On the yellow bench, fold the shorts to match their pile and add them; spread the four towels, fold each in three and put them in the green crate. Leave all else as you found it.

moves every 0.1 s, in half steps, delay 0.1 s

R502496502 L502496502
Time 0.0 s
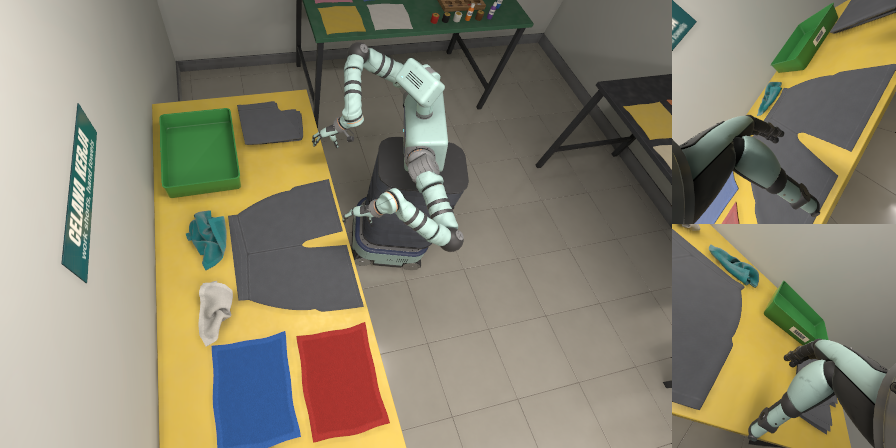C560 R517833534500600500400500505081t513490603i518589604m503590605e546770606 L550832440500600500600500495080t513510603i518411604m503411605e636820418

B500500503
R502498502 B500500511
B500500522
B500500533
B500500542
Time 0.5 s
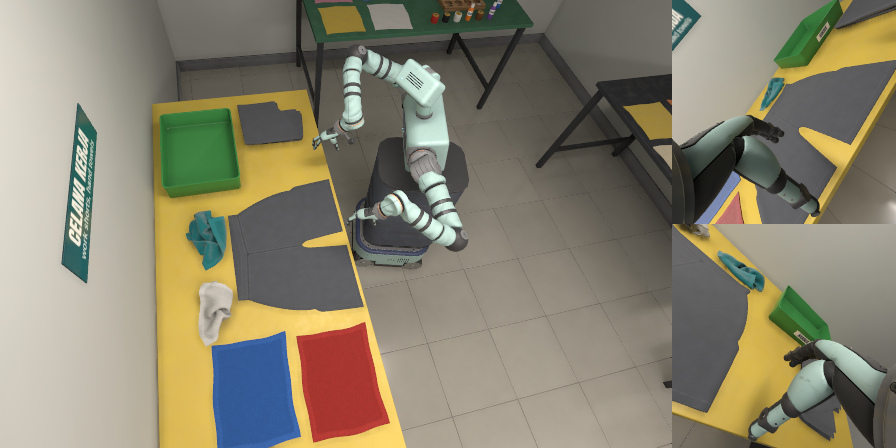C560 R518833528500600500400500500081t513490603i518589604m503590605e544770602 L555832437501600500600499500080t513510603i518411604m503411605e641820419

B500500551
B500500559
B500500565
B500500571
B500500575
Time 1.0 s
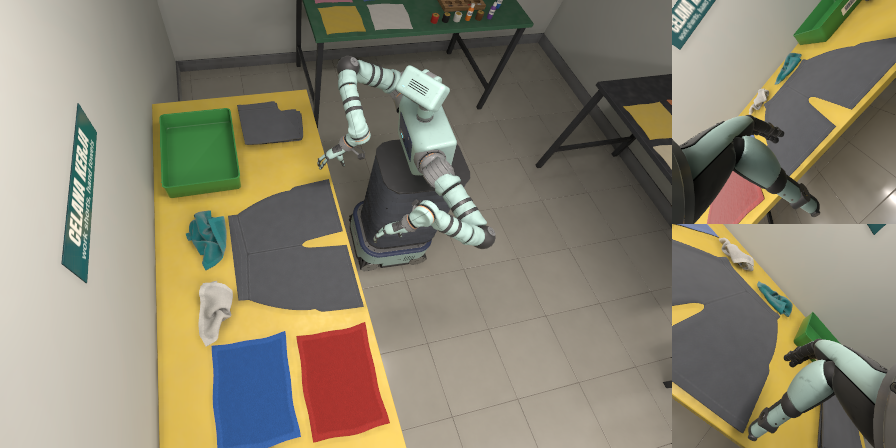C560 R525833503500600500402500478081t513490603i518589604m503590605e535770583 L582832422500600501598499522080t513510603i518411604m503411605e667820423

B500500577
B500500577
B500500575
B500500572
B500500569
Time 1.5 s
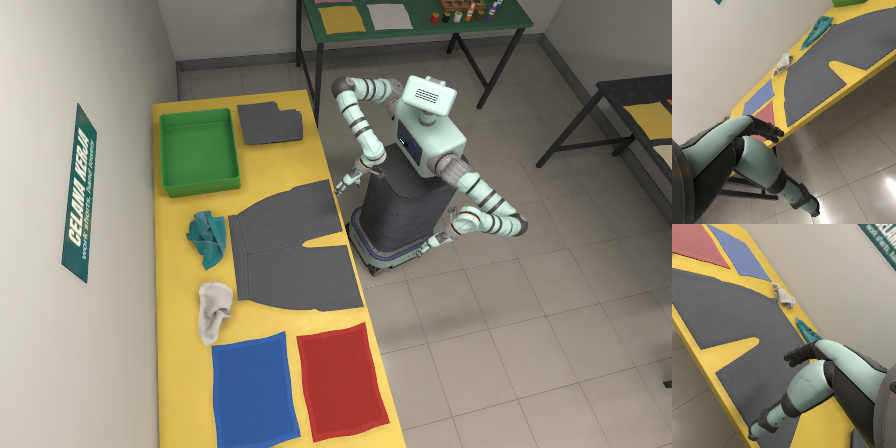C560 R544833474500600500413500451081t513490603i518589604m503590605e530770553 L622832413500600501587500549080t513510603i518411604m503411605e703820439

B500500563
B500500556
B500500547
B500500538
B500500528
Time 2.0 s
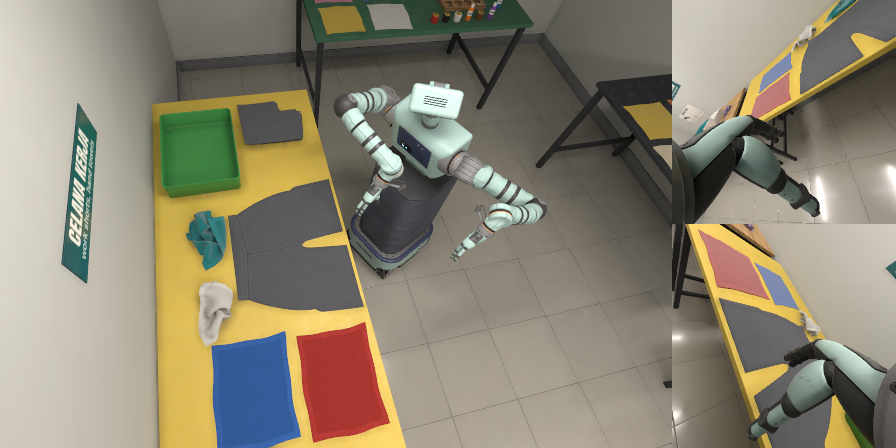C560 R562833456500600500426500433081t513490603i518589604m503590605e531770529 L652832414500600501574500567080t513510603i518411604m503411605e726820458

B500500517
B500500507
B504503501
B512509499
B520516499
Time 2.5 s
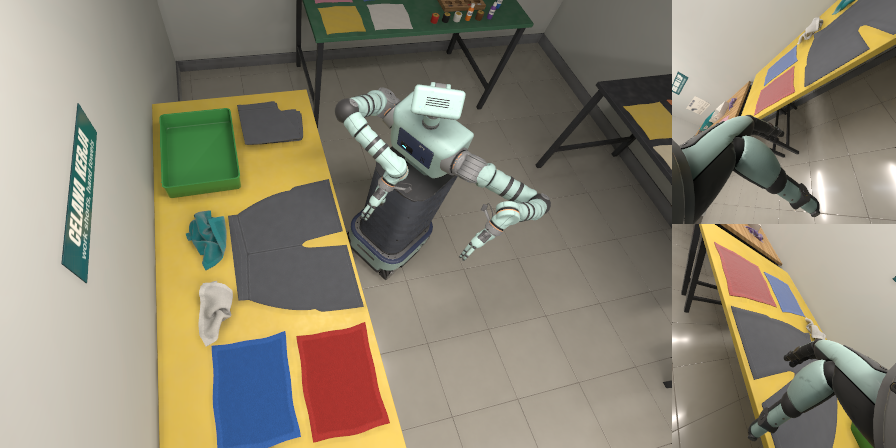C560 R566833453500600500429500430081t513490603i518589604m503590605e533770522 L657831414500600500571500570080t513510603i518411604m503411605e732820463

B527522500
B534527500
B540532499
B545535499
B548537499
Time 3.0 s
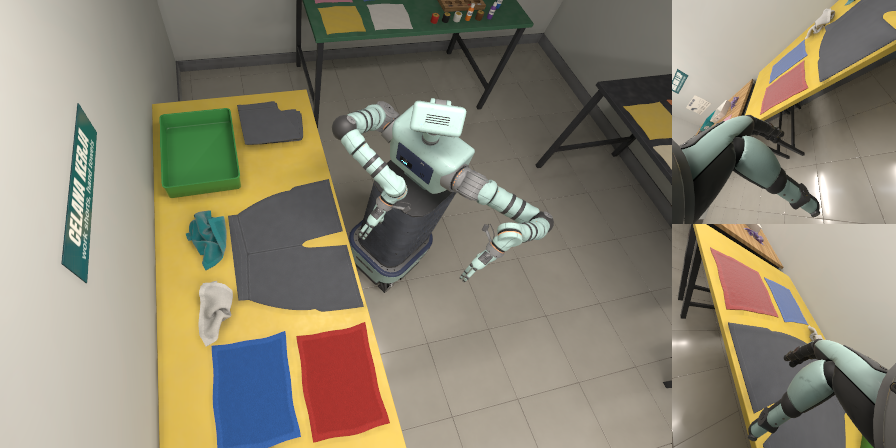C560 R563833429500600500429500430081t513490603i518589604m503590605e530770501 L654832390500600501571500570080t513510603i518411604m503411605e729820442

B550539499
B551541500
B551540500
B549539499
B546536499
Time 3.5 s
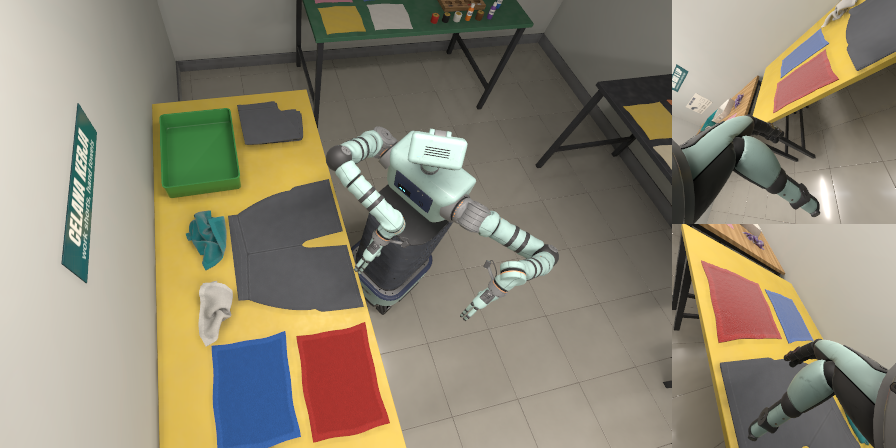C560 R558833393500600500429500430081t513490603i518589604m503590605e526770467 L649832354500600501572499570080t513510603i518411604m503411605e724820406

B542533500
B537529500
B530523499
B522517499
B514511500
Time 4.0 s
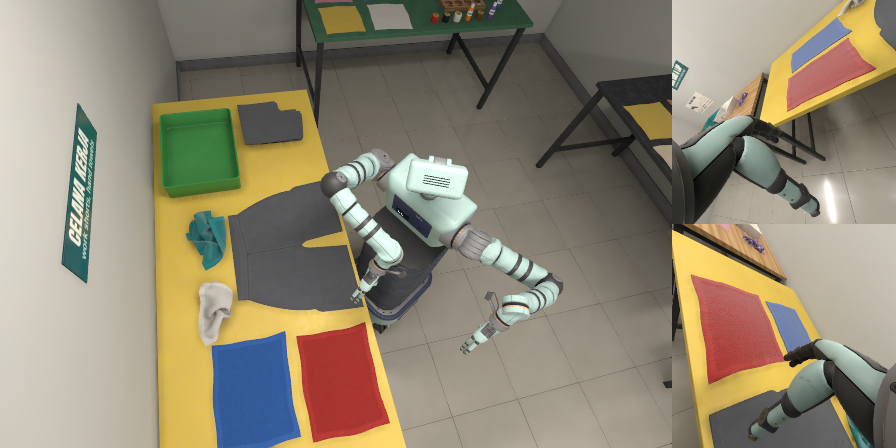C560 R554834367500600501428501430081t513490603i518589604m503590605e522770439 L645832328500600501572499570080t513510603i518411604m503411605e720820379

B506505500
hold
hold
hold
hold
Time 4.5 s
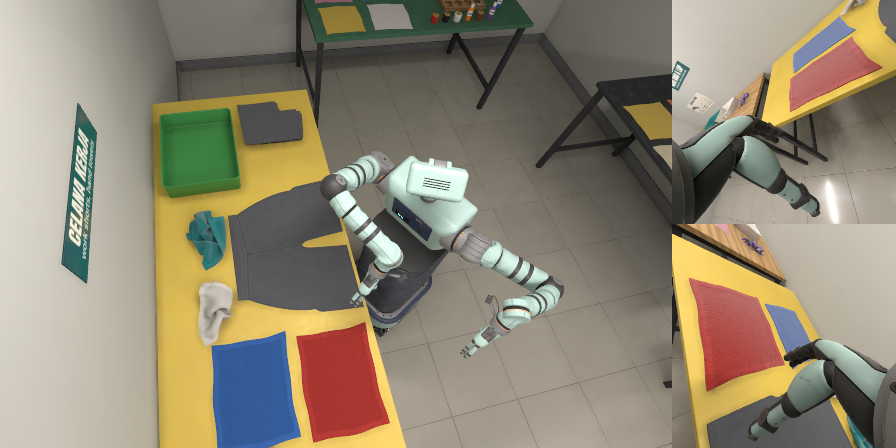C560 R554833365500600500428500430081t513490603i518589604m503590605e521770435 L645831326500600500572500570080t513510603i518411604m503411605e720820374

hold
R502498502500500498500
R509500507501502492500
R517508507501506484500e497512494
R525514506504512473500e497516492
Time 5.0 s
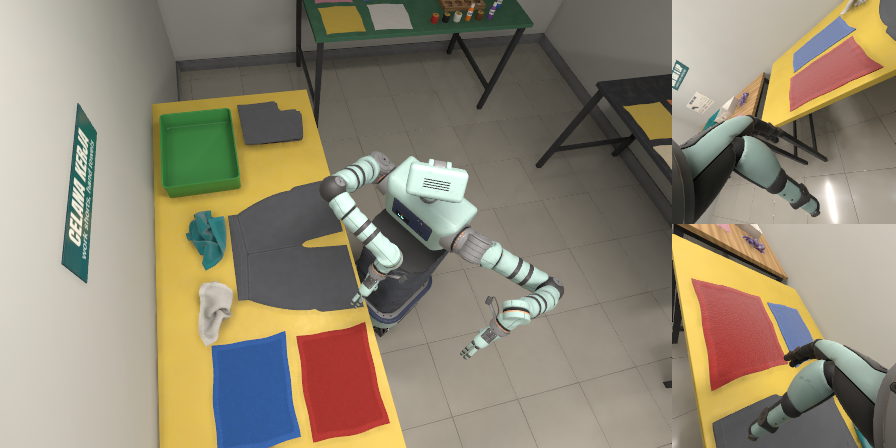C560 R556834365505600501427504431081t513490603i518589604m503590605e521771434 L645832325500600501572499570080t513510603i518411604m503411605e720820374

R537518504506516461500e491524493
R547520502506520450500e487534492
R557516503508526440500e483540493
R567508503513532431500e483540495
R573498500517538422500e483550493
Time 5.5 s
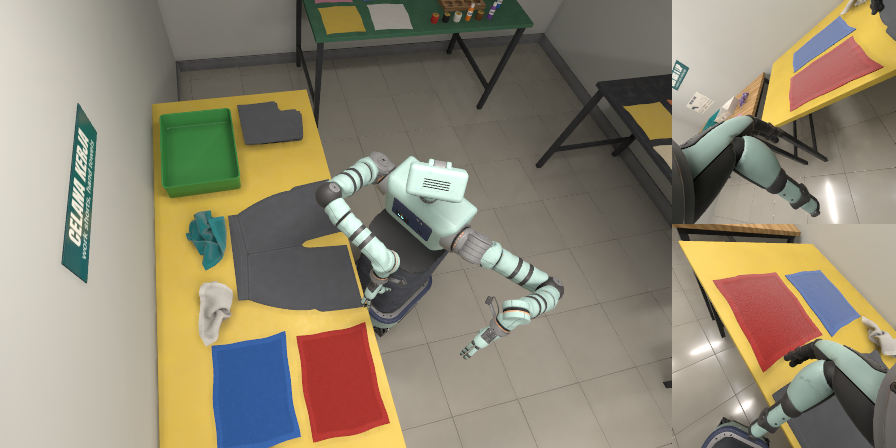C560 R570839365549587502426543448081t513490603i518589604m503590605e518778433 L645832325500600501572499570080t513510603i518411604m503411605e720820374

R576484491522546413500e479560495
R572466482526554404500e479564497
R560446472533560397500e480568499
R540430459542566389500e480572503
R511418445551570382500e481580505
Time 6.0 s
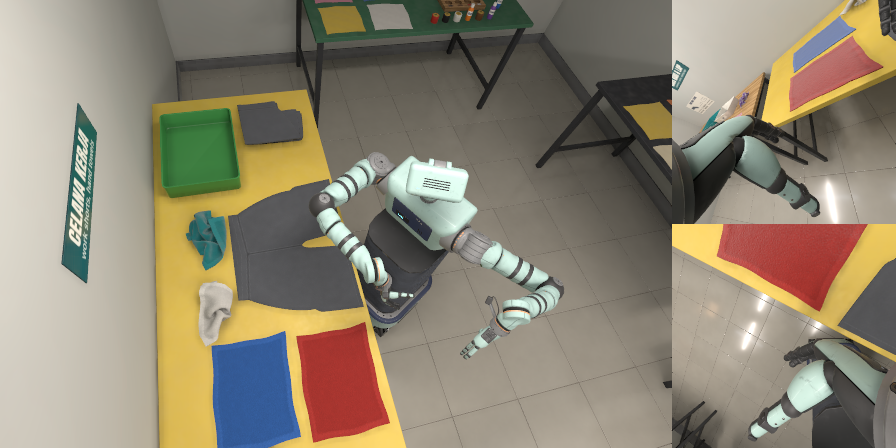C560 R591829359595520478479598496081t513490603i518589604m503590605e513793432 L645832325500600501572499570080t513510603i518411604m503411605e720820374

R477412433561570378500e483586509
R436420422570570373500e488590512
R395440416575568366500e491590518
R358470418580564361500e494592523
R330506427583558354500e498594527
